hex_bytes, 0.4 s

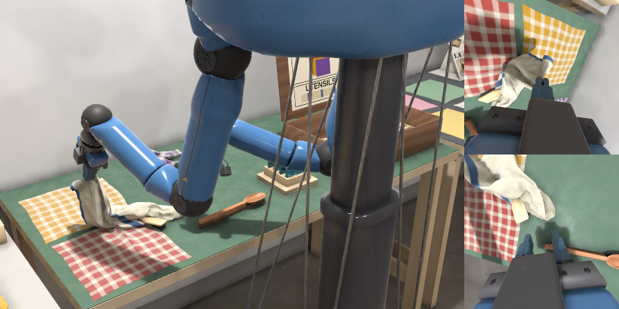R -128 774 1419, -35 93 8, 53 13 84, 40. L -402 708 1397, -27 88 38, -52 -47 72, 2. Base. Camera 1678, 0 42 91, 100 1 0

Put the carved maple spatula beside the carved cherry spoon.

8C36F190E79371D743CB5800800800800800800F78800800800
